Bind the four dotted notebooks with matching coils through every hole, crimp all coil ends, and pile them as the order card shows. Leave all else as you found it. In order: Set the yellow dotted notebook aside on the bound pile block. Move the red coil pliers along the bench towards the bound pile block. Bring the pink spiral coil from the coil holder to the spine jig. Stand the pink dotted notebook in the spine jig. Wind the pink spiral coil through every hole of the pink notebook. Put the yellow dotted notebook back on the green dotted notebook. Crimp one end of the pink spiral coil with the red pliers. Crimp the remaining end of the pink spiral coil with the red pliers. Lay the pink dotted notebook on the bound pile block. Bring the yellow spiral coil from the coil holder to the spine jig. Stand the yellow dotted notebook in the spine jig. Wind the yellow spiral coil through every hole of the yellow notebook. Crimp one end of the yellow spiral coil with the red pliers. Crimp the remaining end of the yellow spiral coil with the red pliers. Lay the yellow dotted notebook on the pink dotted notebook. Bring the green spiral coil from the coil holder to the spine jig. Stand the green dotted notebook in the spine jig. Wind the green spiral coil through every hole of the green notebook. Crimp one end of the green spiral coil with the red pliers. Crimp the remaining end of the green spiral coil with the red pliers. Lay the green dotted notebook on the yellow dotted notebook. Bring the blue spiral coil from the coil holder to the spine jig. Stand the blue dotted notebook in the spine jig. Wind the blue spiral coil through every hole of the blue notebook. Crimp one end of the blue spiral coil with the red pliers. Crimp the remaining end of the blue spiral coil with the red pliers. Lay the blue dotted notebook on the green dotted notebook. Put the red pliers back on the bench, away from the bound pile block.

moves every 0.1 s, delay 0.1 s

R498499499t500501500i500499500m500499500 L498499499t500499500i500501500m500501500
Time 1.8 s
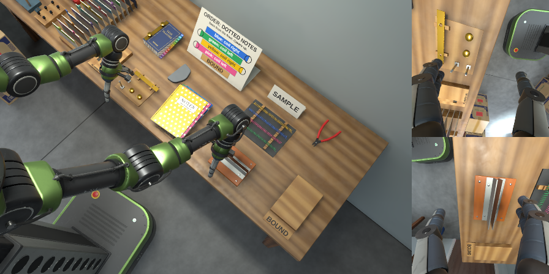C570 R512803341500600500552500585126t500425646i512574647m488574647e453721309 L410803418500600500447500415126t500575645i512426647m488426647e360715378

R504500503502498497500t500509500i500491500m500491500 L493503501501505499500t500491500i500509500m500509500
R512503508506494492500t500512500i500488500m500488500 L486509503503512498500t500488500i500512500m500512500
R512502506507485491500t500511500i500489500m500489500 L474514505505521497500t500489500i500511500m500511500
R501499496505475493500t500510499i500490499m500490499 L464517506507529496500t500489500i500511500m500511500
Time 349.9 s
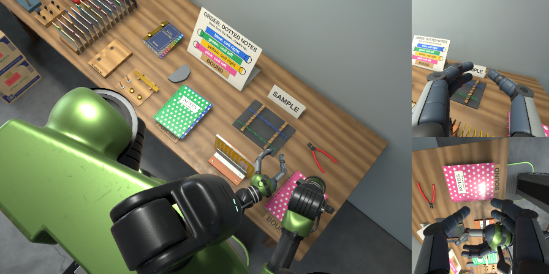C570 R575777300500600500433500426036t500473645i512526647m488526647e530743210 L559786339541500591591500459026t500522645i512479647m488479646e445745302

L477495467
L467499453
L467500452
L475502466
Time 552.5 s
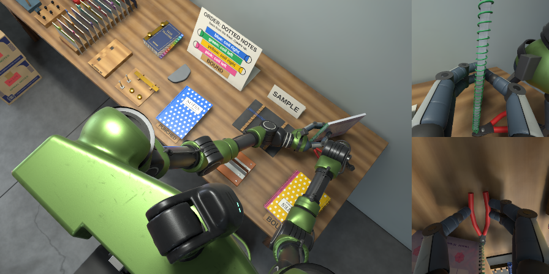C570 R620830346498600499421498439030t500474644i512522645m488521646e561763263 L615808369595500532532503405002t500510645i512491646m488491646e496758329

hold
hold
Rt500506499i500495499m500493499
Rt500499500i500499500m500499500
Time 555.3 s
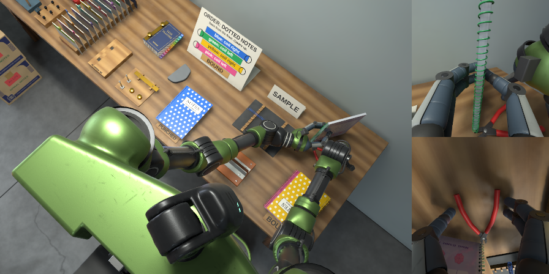C570 R620830346498600499421498439087t500445645i512550647m488549647e561763263 L615806369595500532532503405002t500510645i512491646m488491646e494759327

L499489500
hold
hold
L499498499
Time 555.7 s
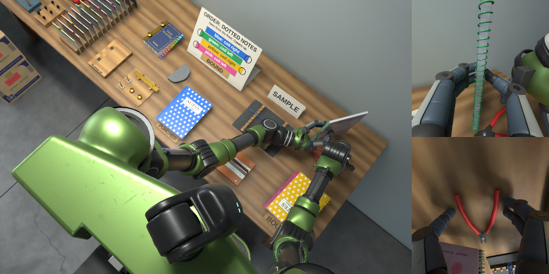C570 R620830346498600499421498439087t500445645i512550647m488549647e561763263 L615803369595500532532503405002t500510645i512491646m488491646e493760327

hold
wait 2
R499487499 L495487505
R499474497500501500500i500498500m500498500 L489476508501501500500
R500464489500503500500t500501500 L480473502508506500500
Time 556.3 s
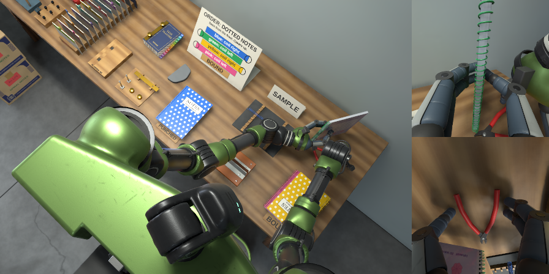C570 R620828346498600499421498439086t500446645i512550647m488549647e560763263 L614802370595500532532503405002t500510645i512491646m488491646e490762326

R500463476500505500500 L473480490516513501500
R501469459501508500500t500508500i500493500m500493500 L469490479523518501500
R502476446501511500500t500513500i500488500m500488500 L469496472527520502500
R502482438501513500500t500513500i500488500m500488500 L469500469528521502500
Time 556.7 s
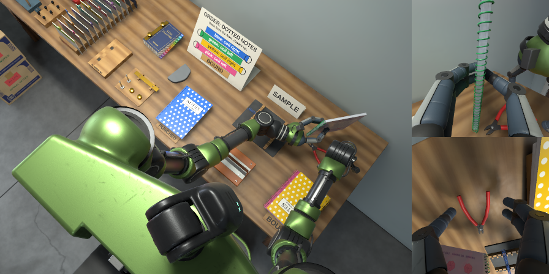C570 R620817338498600500417498444078t500450645i512545647m488545647e557766255 L606795366598497518518521404002t500510645i512491646m488491646e482765323

R502483436500513501500t500512500i500488500m500488500 L471500468529522502500
R501484436500513501500t500512500i500488500m500488500 L471499468529522502500
R501483436500513501500t500512500i500488500m500488500 L472499467529522502500
R500483436500514501500t500512500i500495500m500495500 L473498467529522502500
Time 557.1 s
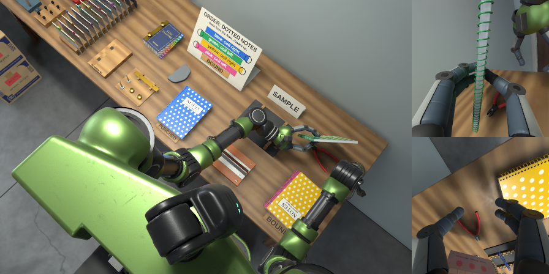C570 R621811317498600501410498457048t500465645i512531647m488530647e550770242 L597795355600498492495552415002t500510645i512491646m488491646e477767320

R500483436499514501500t500505500i500495500m500495500 L473498466529522502500
R499483436499514502500t500505500i500496500m500497500 L474497466528522502500
R500483436499514502500t500501500i500498500m500498500 L474497465528521503500t500479490m500519491
R499482436499514501500i500499500m500498500 L474496465528521503500
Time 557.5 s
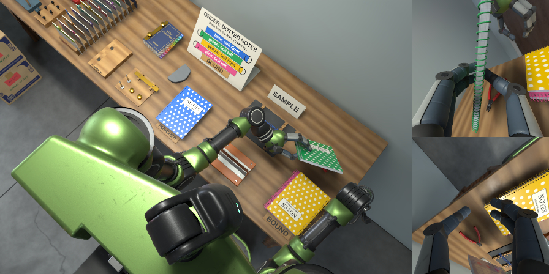C570 R621806295496600502404497472033t500474645i512524647m488524647e543771233 L588795343595507468474576440002t500510645i512491646m488491646e473768316

R499482436498515501500t500501500i500499500 L474497463529521503500
R499482436498515500500 L474497462529522503500
R500482436498516500500 L474498461529522503500
R500482437498516498500t500501500 L474499460528522504500
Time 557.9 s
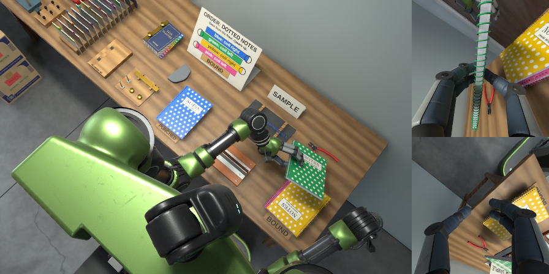C570 R622800274495600502401496489031t500475645i512523647m488523647e536770228 L579795331584525452460589477002t500510645i512491646m488491646e468770311

R500482438498516497500 L475500459528521505500
R500484446498514497500 L475501457528521505500
R500488456498511497500 L475501458527521505500
R500492473498507498500 L477501462524518504500
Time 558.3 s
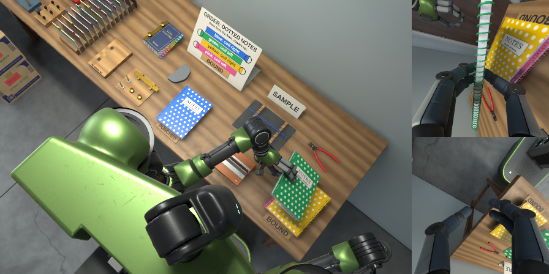C570 R622794254498600501400498507030t500476645i512523647m488523647e530770228 L570796317569547444454587517002t500510645i512491646m488491646e464770306

L482501470519515504500
L488501481512509502500
L494500491
hold
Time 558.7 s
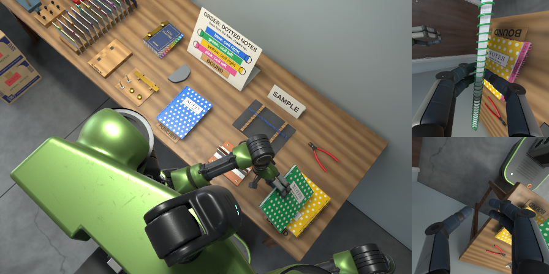C570 R622793249500600500401500511030t500476645i512523647m488523647e529770228 L565797307557561446455579542002t500510645i512491646m488491646e461771305

hold
L499499499499500500500
hold
hold
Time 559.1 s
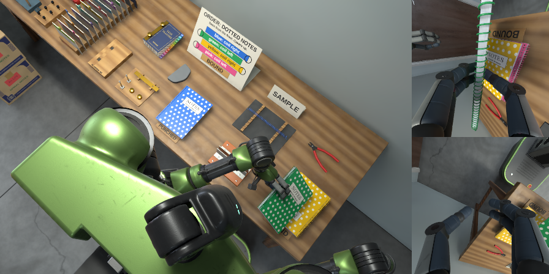C570 R623793249500600499401500511030t500476645i512523647m488523647e529770228 L565797307557561446456579542002t500510645i512491646m488491646e461771305

hold
L499499500500500500500
L500500501
L504506506
L510512513500501500500
L515517519
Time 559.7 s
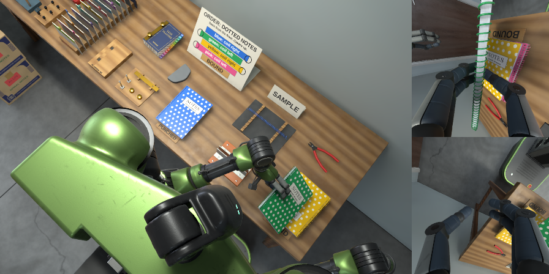C570 R622793249500600499401500511030t500476645i512523647m488523647e529770228 L565798308557561445455579542002t500510645i512491646m488491646e462770305

L517519522
L514521522
L509523521501500500500
L500526518
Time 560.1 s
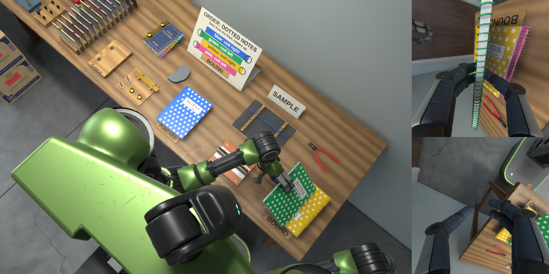C570 R623793249500600499401500511030t500476645i512523647m488523647e529770228 L571805315556561445456579542002t500510645i512491646m488491646e468770308

L493529515
L490530511
L491528508t500482491i500514493m500514493
L494520505t500493497i500504499m500504499
